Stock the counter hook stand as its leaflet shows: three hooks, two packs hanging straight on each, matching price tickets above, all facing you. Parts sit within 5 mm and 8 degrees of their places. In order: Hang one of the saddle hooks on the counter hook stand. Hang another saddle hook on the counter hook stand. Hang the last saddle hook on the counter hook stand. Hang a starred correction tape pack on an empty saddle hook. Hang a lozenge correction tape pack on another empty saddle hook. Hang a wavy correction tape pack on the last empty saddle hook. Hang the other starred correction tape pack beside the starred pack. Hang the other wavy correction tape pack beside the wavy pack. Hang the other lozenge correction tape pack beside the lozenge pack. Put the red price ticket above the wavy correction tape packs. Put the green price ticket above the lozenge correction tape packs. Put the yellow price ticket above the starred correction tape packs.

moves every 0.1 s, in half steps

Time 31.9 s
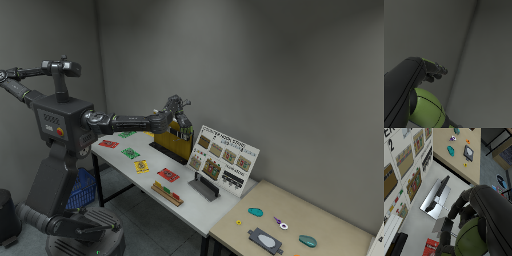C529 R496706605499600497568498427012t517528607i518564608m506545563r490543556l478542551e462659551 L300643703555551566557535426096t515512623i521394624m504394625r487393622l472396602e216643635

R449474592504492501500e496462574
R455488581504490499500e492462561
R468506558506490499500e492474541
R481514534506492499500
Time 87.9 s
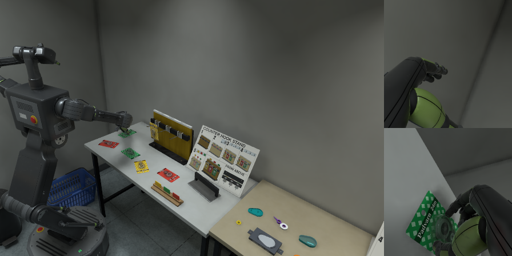C529 R378765705526591534420500560028t515517624i516575625m506544566r490540559l479540554e401689609 L266627703554551567559534427096t515512623i521394624m504394625r487393622l472396602e183628632

R505462493497492495500
R513456480491480489500
R523456465487468480500m500501498r499501499l500501498
R534460446483462474500e533456492
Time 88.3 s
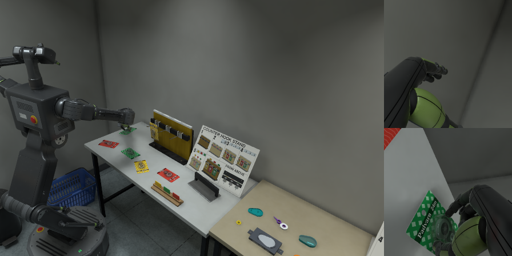C529 R382756699531590532411514544028t515517624i516575625m506544564r490542557l478542552e407683608 L266627703554551567559534427096t515512623i521394624m504394625r487393622l472396602e183628632

R544466429479458473500e539452481
R552470418477456473500r500501499
R554472413478456471500
R555474411478458471500
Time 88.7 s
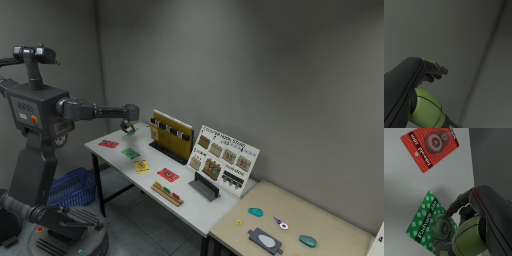C529 R394750682540587530408539510028t515517624i516575625m506545563r490542556l478542551e416673601 L266627703554551567559535427096t515512623i521394624m504394625r487393622l472396602e183628632

R555476407478458471500
R555478405478458471500e531460462
R555480405478458471500e527460465
R555478405476458470500
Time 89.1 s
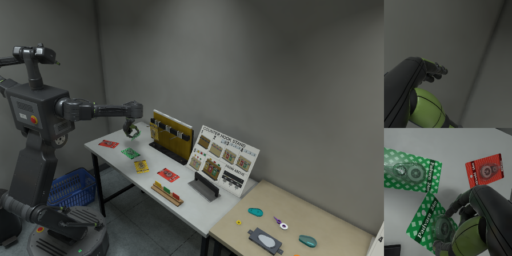C529 R407745661549581531422557474028t515517624i516575625m506545563r490542556l478542551e423665592 L266627703554551567559534427096t515512623i521394624m504394625r487393622l472396602e183628632

R555478405476458470500
R555480405478458471500
R555480407478460471500
R555480407476458468500
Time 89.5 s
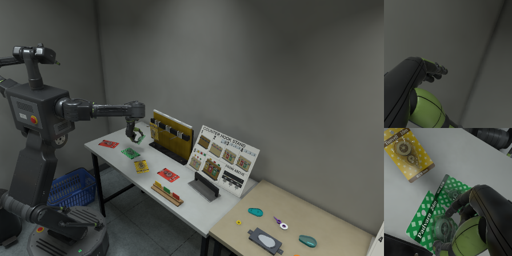C529 R419741641557575534449565443028t515517624i516575625m506545563r490542556l478542551e428659581 L266627703554551567559535427096t515512623i521394624m504394625r487393622l472396602e183628632

R555480411476458470500
R556480413476458470500e514478445
R556482417478458471500e510480445
R556480419478458469500
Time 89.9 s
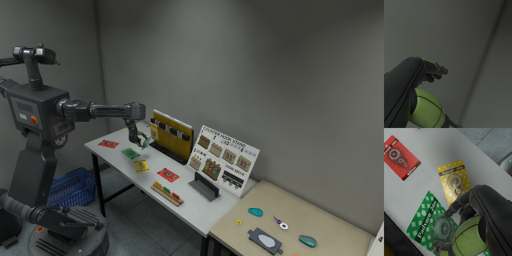C529 R432736623560568541486560421028t515517624i516575625m506545563r490542556l478542551e431655568 L266627703554551567559535427096t515512623i521394624m504394625r487393622l472396602e184628632

R555480423478460469500
R554482427476460470500e500508423
R554482433478458471500e494518414
R553482437478460471500e491510416
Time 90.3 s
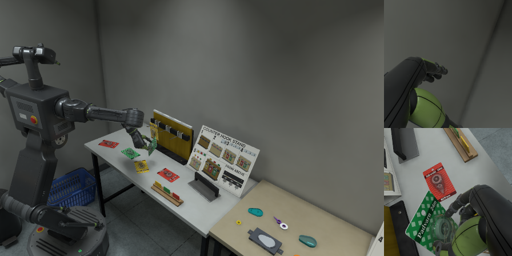C529 R444732608560563549525544414028t515517624i516575625m506545563r490542556l478542551e432656550 L267627703554551567559535427096t515512623i521394624m504394625r487393622l472396602e183628632

R554482443478460469500e487502419
R555482453478458469500e481504421
R556484461478458471500
R554486475477462473500t502513498i500486497r500501500
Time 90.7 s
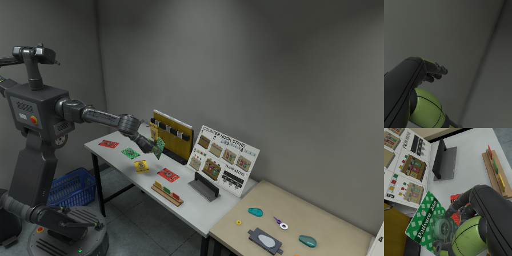C529 R456729598557559557559520421028t515517624i516575625m506545563r490542556l478542551e428657533 L266627703554551567559535427096t515512623i521394624m504394625r487393622l472396602e183628632

R552488489477464473500
R542492502483468477500
R529494510486476484500
R515496508493488491500
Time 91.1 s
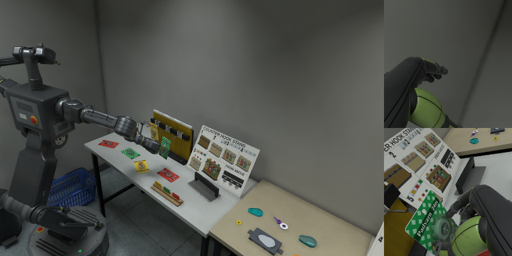C529 R464728599553559561576500435028t517517624i514574625m506545563r490543556l478542551e426656527 L267627703554551567559535427096t515512623i521394624m504394625r487393622l472396602e183628632

hold
hold
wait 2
Rt499513498
R498500502
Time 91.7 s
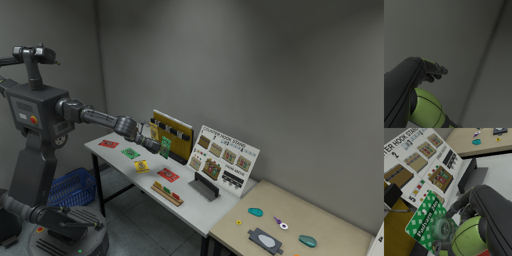C529 R465728599553558562576500435028t516516624i514574625m506545563r490543556l478542551e426656527 L267627703554551567559535427096t515512623i521394624m504394625r487393622l472396602e183627632

hold
hold
hold
R507490505498498500500
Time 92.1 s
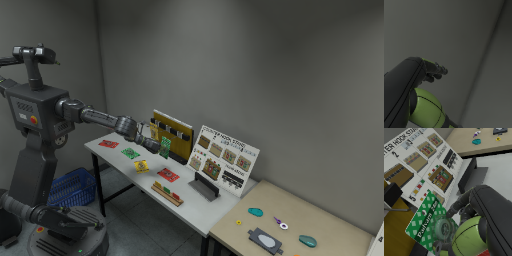C529 R465728599553559562576500435028t515516624i514574625m506545563r490543556l478542551e426656528 L267627703554551567559535427096t515512623i521394624m504394625r487393622l472396602e184627632

R517484508498496498500
R517488510
R511496510500498500500
R507502509
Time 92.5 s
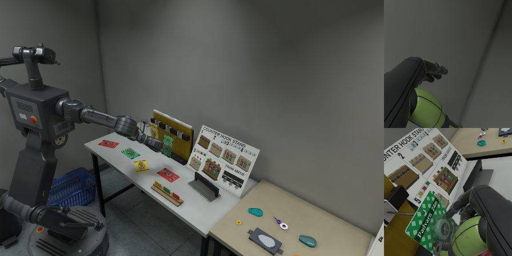C529 R468726602552559562577499436028t515517624i514574625m506545563r490543556l478542551e426656527 L267627703554551567559535427096t515512623i521394624m504394625r487393622l472396602e184627632

R505502507
R503502505
R503502505
R505504507
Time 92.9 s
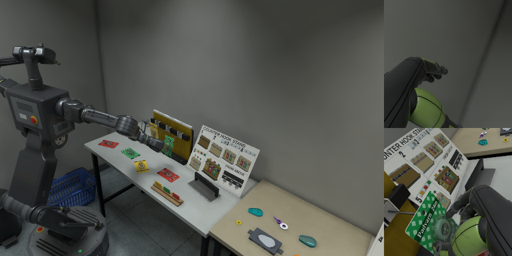C529 R469727603552559562577499437028t515517624i514574625m506545563r490543556l478542551e427656529 L267627703554551567559535427096t515512623i521394624m504394625r487393622l472396602e184627632

R505504507
hold
R500500500
hold
Rt499513498i503487498
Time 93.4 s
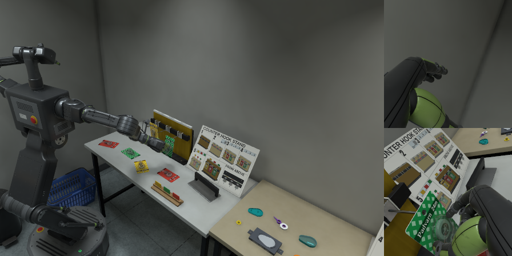C529 R470728604552559562577499437028t515517624i514574625m506545563r490543556l478542551e427657531 L267627703554551567559535427096t515512623i521394624m504394625r487393622l472396602e183627632

R500498500
R503502506503500496500
R509506511505498493500
R514508518509498491500
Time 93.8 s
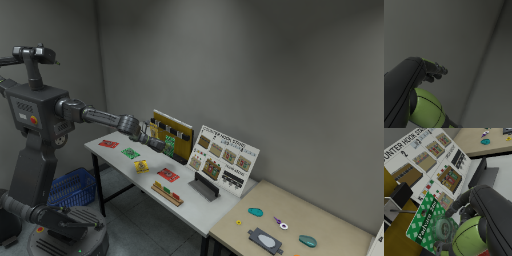C529 R471729605553556564578498437028t514517624i516575625m506545563r490543556l478542551e428657533 L266627703554551567559535427096t515512623i521394624m504394625r487393622l472396602e183627632

R517504523511500491500
R519504523511500491500
R521502523512500489500t502513498
R519502523510500489500
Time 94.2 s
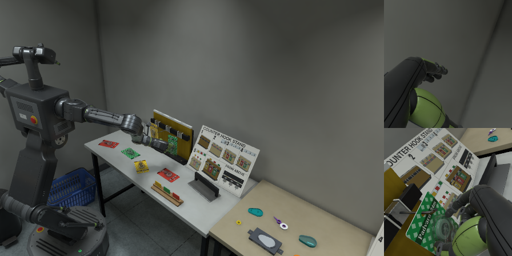C529 R476730611556546569578498437028t514517624i516575625m506545563r490543556l478542551e430659540 L267627703554551567559535427096t515512623i521394624m504394625r487393622l472396602e184627632

R519504523509500491500
R521504523511500491500e503518525
R519502521511500491500e502518527
R509500511e502508516
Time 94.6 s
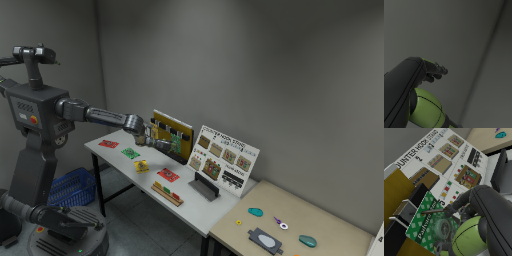C529 R480731616559537572578498437028t514517624i516575625m506545563r490543556l478542551e431662546 L267627703554551567559535427096t515512623i521394624m504394625r487393622l472396602e183627632

R501496504502500498500
hold
hold
R498498498t502513498i500486497
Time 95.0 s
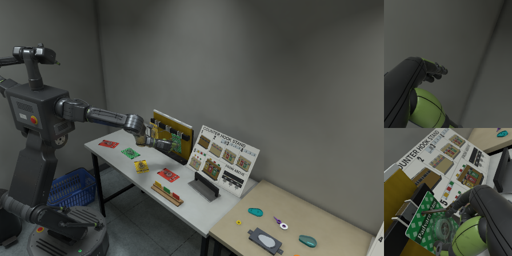C529 R481731617559536572578498437028t514517624i516575625m506545563r490543556l478542551e431663547 L267627703554551567559535427096t515512623i521394624m504394625r487393622l472396602e184628632

hold
hold
R498498498
hold
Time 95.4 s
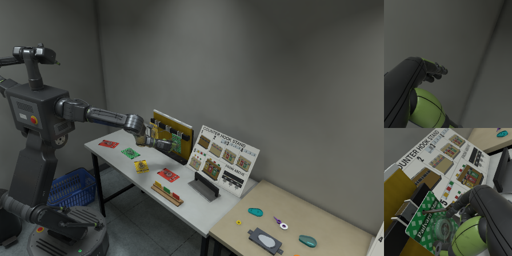C529 R481731616559536572578498437028t515517624i514574625m506545563r490543556l478542551e431663547 L267627703554551567559535427096t515512623i521394624m504394625r487393622l472396602e184628632

hold
hold
R498500500502502498500
R498504502505504497500t501510499i502490499
Rt500503500i500497500
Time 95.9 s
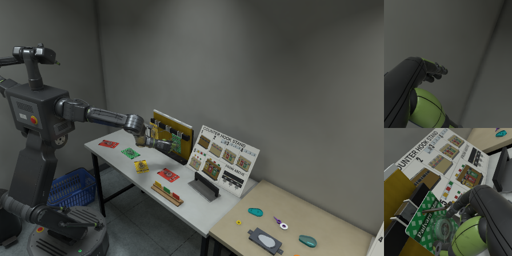C529 R481731617561534572577498436028t516516624i514574625m506545563r490543556l478542551e431663549 L267627703554551567559535427096t515512623i521394624m504394625r487393622l472396602e184628632

Rt500499500i500501500
Rt499497500i499503500
Rt500495500i500505500
Rt499493500i500508500m500499505r500498503l501498502
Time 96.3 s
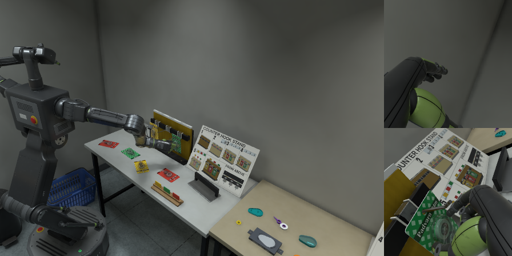C529 R481731617561533572577498436033t516513624i514578625m506545563r490543556l478542551e431664549 L267627703554551567559535427096t515512623i521394624m504394625r487393622l472396602e184628632

Rt500496500i501506500m500498507r500499503l500499503
Rm500499509r500498506l501498505
R496498497t500501500l500499503
R486496486m500501504
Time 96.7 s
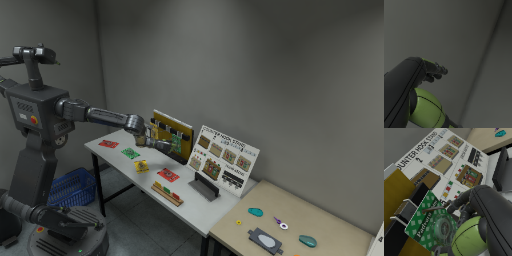C529 R481731617561533572577498436039t515509624i515584625m506543572r490541561l479540556e431664549 L267627703554551567559535427096t515512623i521394624m504394625r487393622l472396602e184628632

R476494472r500500502l501499503
R471492464r500500502l501499503
R470492466m500500501r500500502
R483494477r500500502l500500502
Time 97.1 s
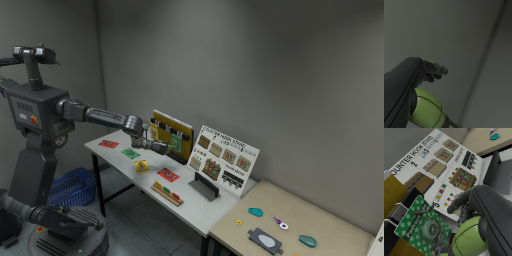C529 R475730610561533572577498436039t515510624i515584625m506544574r490541564l479539558e430662543 L267627703554551567559535427096t515512623i521394624m504394625r487393622l472396602e184628632

hold
Rr500500502
hold
R498498500
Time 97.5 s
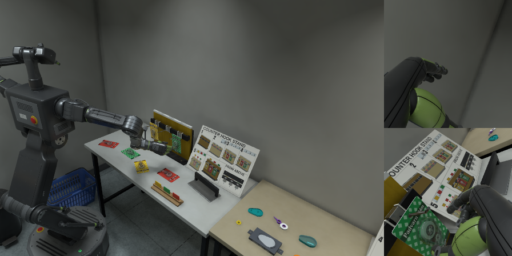C529 R474730609561533572577498436039t515510624i515584625m506544574r490541566l479539560e430662542 L267627703554551567559535427096t515512623i521394624m504394625r487393622l472396602e184628632

hold
R493496493500496500500
R484494482502488498500
R484486468501476496500
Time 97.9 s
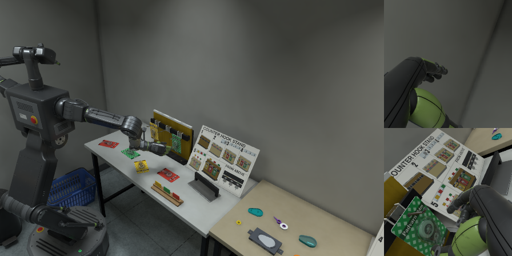C529 R472730607556533576581498441039t515510624i515584625m506544574r490541566l479539560e429661539 L267627703554551567559535427096t515512623i521394624m504394625r487393622l472396602e184628632

R488474458499462492500
R494460453494454487500
R498452455488452484500
R501450464482454483500
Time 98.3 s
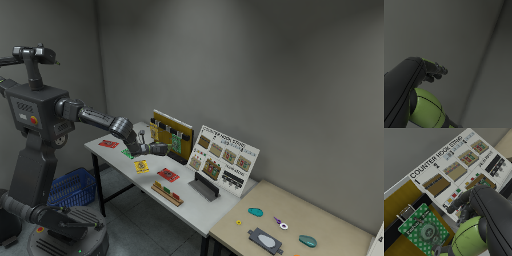C529 R470722598532534588595486471039t515510624i515584625m506544574r490541566l479539560e422654520 L267627702554551567559535427096t515512623i521394624m504394625r487393622l472396602e184628632

R502448472478454481500e455456431
R504448482474456480500
R507450495470458480500
R507450505470460480500
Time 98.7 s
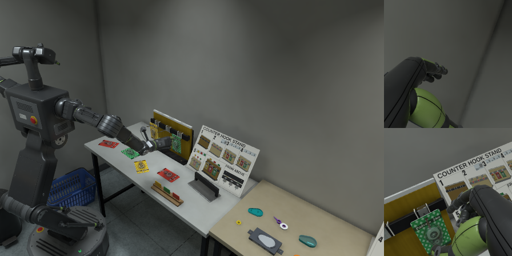C529 R471712595509550586595470507039t515510624i515584625m506544574r490541566l479539560e414646508 L266627702554551567559535427096t515512623i521394624m504394625r487393622l472396602e183628632

R508454513470464482500
R511460520470470484500
R511464524472474486500
R513468526473478488500
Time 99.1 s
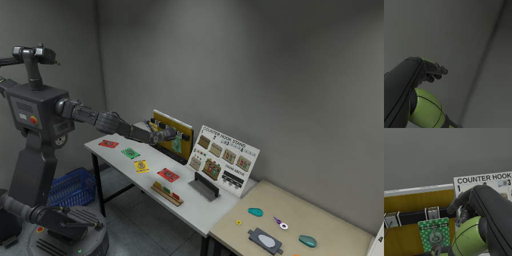C529 R473704598497567574587465535039t515510624i515584625m506544574r490541566l479539560e412641507 L267627702554551567559535427096t515512623i521394624m504394625r487393622l472396602e184628632

R515470526473480488500
R514472528475482489500
R514474528477484491500
R516474528479486493500
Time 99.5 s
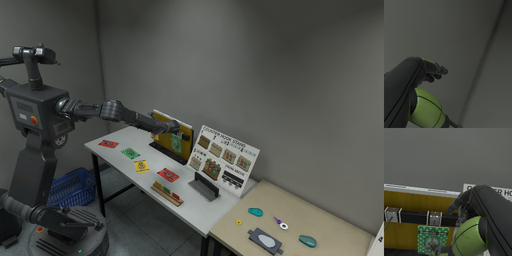C529 R477699604494580559579467552039t515510624i515584625m506544574r490541566l479539560e416631515 L267627702553551567559535427096t515512623i521394624m504394625r487393622l472396602e184627632

R516476528478486495500
R516474528476486495500
R518474529474488496500
R522472531472488496500
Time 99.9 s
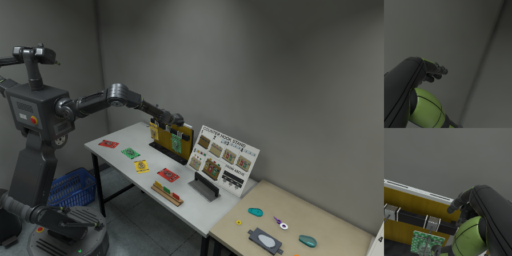C529 R481694609492590542572476565039t515510624i515584625m506544574r490541566l479539560e419618531 L267627702553551567559535427096t515512623i521394624m504394625r487393622l472396602e184627632

R524470534468488496500e497436625
R520470529466490497500e489444628
R515472524468492500500e485462611
R508478513478496499500e488478575
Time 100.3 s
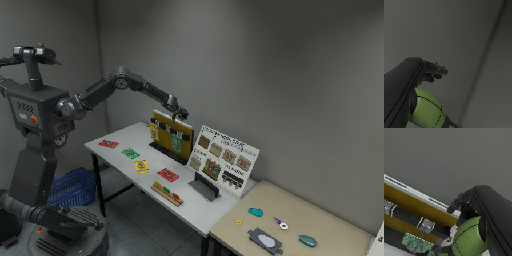C529 R486688615491598519566492575039t515510624i515584625m506544574r490541566l479539560e417606558 L267627703553551567559535427096t515512623i521394624m504394625r487393622l472396602e184627632

R502488502490498499500
hold
hold
hold
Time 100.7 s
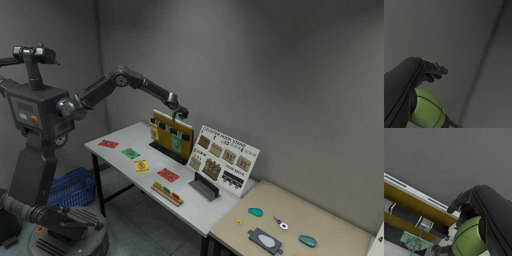C529 R486687614491598517566493575039t515510624i515584625m506544574r490541566l479539560e416605562 L267627702554551567559535427096t515512623i521394624m504394625r487393622l472396602e183628632

hold
hold
R498498502
hold
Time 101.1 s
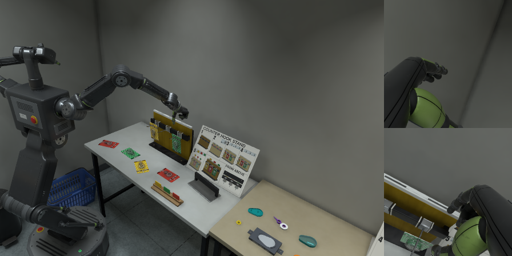C529 R486687615491598517566493575039t515510624i515584625m506544574r490541566l479539560e416605562 L267627703554551567559535427096t515512623i521394624m504394625r487393622l472396602e183627632

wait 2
Rt500499500i501501500m500500501
Rt500495501i502507501m499501512
Rt500487501i505514501m498514535
Rt500481499i506516500m499537547
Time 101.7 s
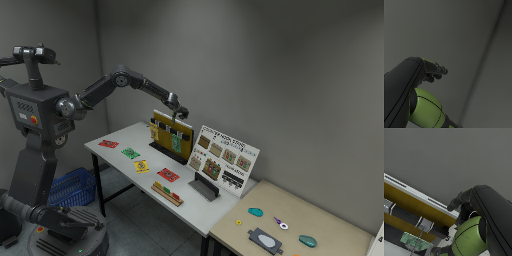C529 R486687615491598517566493575048t515505625i517591627m506545588r490541566l479539560e416605562 L267627703554551567559535427096t515512623i521394624m504394625r487393622l472396602e183627632

Rt500483498i506514498m501557538
Ri504508498m502545517
Rm501528502
Rm500512499
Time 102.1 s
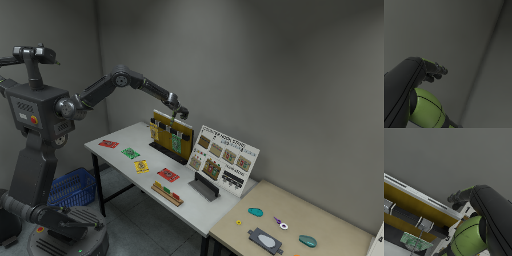C529 R486687615491598517566493575096t515488623i523605625m506600626r490541566l479539560e416605562 L267627703554551567559535427096t515512623i521394624m504394625r487393622l472396602e183627632

Ri501501500
Rm500503500
hold
R498510498t500516502i500488501m500488500
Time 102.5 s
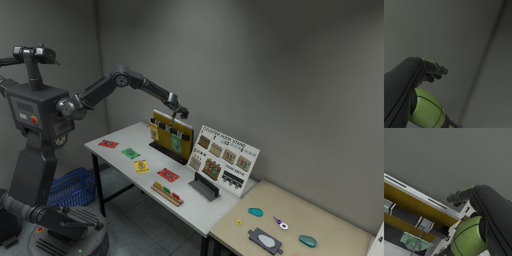C529 R486687615492598517566493575096t515488623i524604625m506606625r490541566l479539560e416605562 L267627703554551567559535427096t515512623i521394624m504394625r487393622l472396602e183627632

R498532498502500500500i500488501
R496556497t500514501i500489500m500489500
R497574495502502500500t500509499i500491499m500488500
R497574495t500509500i500490500m500488500
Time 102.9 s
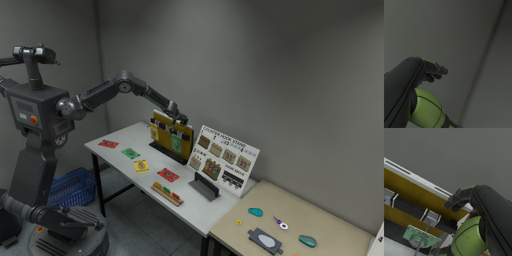C529 R485701614491598518567493574067t515507625i524589625m506589626r490541566l479539560e420611559 L267627703554551567559535427096t515512623i521394624m504394625r487393622l472396602e183627632

R498560498500498500500t500512500i500488500m500488500e520538499
R500536500t500512500i500488500m500488500e513524508
R498512500t500509500i500488500m500488500e505510505
R498498500500500498500t500509500i500488500m500488500
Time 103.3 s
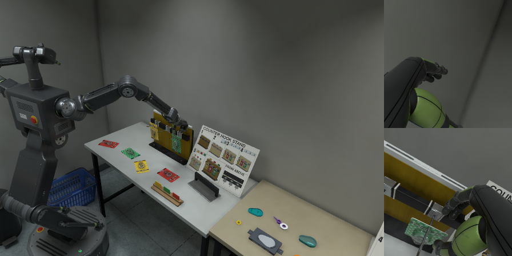C529 R486708615491598517566493575040t515519625i524574626m506574626r490541566l479539560e424617560 L267627703554551567559535427096t515512623i521394624m504394625r487393622l472396602e184627632

Rt500509500i500488500m500487500
Rt500510500i500489500m500488500
Rt500510500i500494500m500494500
Rt500505500i500496500m500496500
